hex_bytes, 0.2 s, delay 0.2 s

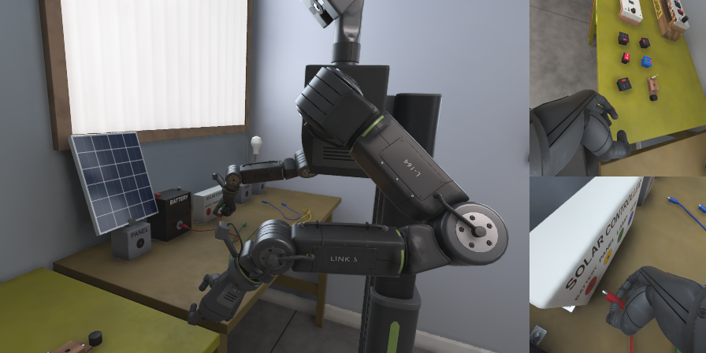R -184 444 1267, -56 79 -25, 36 50 79, 1, tips 16 29 90, 15 48 92, 5 37 55, -9 36 49, -18 34 44. L -115 350 539, -56 43 71, 31 -68 66, 12, tips 14 -22 90, 14 -57 92, 5 -36 63, -8 -34 55, -18 -33 50. Base. Camera 477, 1 21 98, 100 -4 0

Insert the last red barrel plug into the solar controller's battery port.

8058077F97EA81780AFE580080080080080080080080080F800800800800800800800800800800800800D76800800800800800800800800800800800800800800800800800800
